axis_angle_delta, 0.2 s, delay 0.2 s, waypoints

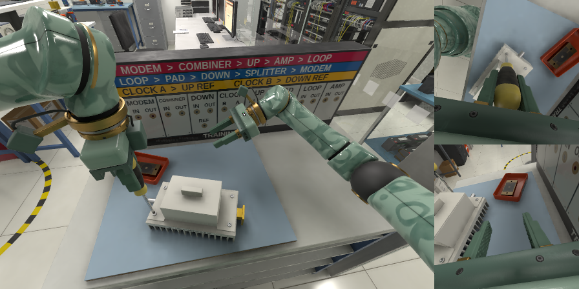R 561 -55 134, -9 88 -46, 100 9 -1, 52. L 375 122 218, -1 0 -100, 99 17 -1, 29. Base. Head -7 44. Camera 162 -10 493, 71 -9 -70, -12 -99 0

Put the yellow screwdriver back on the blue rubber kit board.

right position: -5.4 0.8 7.1; rotation: 0.23 -0.90 0.37 0.1; gripper: 5.2
left position: 0.2 -0.3 5.2; rotation: -0.03 0.01 1.00 35.4; gripper: 0.0
base: 0.0 0.0 0.0
